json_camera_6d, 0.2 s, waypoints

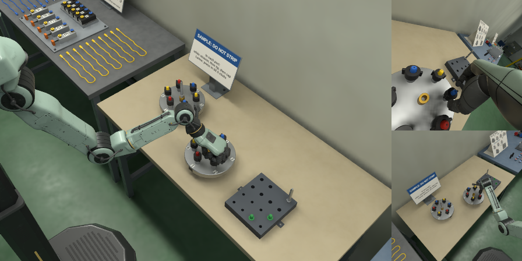R 77 113 1673, -1 66 75, 92 30 -26, 28, tips 20 23 149, 19 89 150, 8 52 89, -13 49 80. Base. Camera 2328, 0 -66 -75
{"arm": {"position": [0.077, 0.113, 1.673], "rotation": [0.392, -0.688, 0.610, 0.920, 0.297, -0.256], "gripper": 0.028, "thumb": [0.020, 0.023, 0.149], "index": [0.019, 0.089, 0.150], "middle": [0.008, 0.052, 0.089], "ring": [-0.013, 0.049, 0.080]}, "base": [0.000, 0.000, 0.000]}

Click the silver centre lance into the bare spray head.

{"arm": {"position": [0.077, 0.120, 1.681], "rotation": [0.395, -0.689, 0.607, 0.919, 0.296, -0.261], "gripper": 0.028, "thumb": [0.020, 0.023, 0.149], "index": [0.019, 0.089, 0.150], "middle": [0.008, 0.053, 0.089], "ring": [-0.013, 0.049, 0.080]}, "base": [0.000, 0.000, 0.000]}
